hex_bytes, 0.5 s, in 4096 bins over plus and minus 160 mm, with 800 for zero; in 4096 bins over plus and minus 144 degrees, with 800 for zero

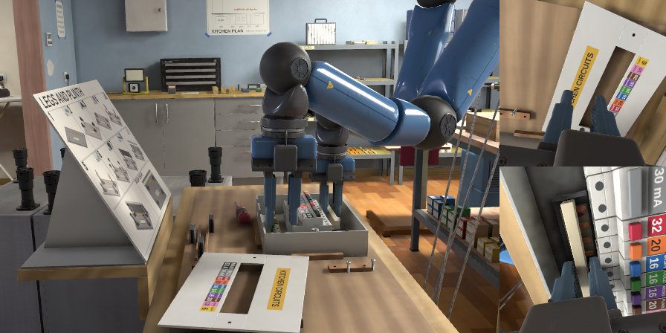R 176 358 1220, 0 100 2, -100 0 -4, 18. L 45 251 832, -3 100 -2, -100 -3 -3, 25. Base. Camera 414, 0 20 98, 100 1 0

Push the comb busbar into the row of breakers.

7FC7F66EF802810800FFF800800800800800800BC3800800800
